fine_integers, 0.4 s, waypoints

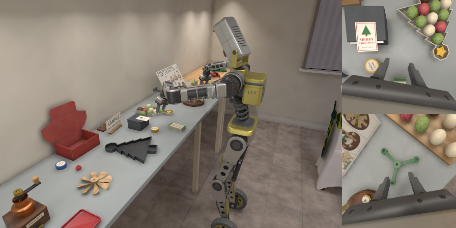R 474 -618 104, 27 -21 -94, -62 -78 0, 50. L 536 129 122, 36 -10 -93, -27 -96 0, 52. Base. Camera -220 1459 774, 41 -82 -41, -89 -45 -1
47368,-61790,10414,28222,-9881,4943,5004,53585,12889,12203,30051,-4053,5831,5160,0,0,0

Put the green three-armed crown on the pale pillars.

48568,-62150,10340,28020,-10159,4990,5004,53544,12880,12202,30047,-4051,5826,5160,11,-1,-4
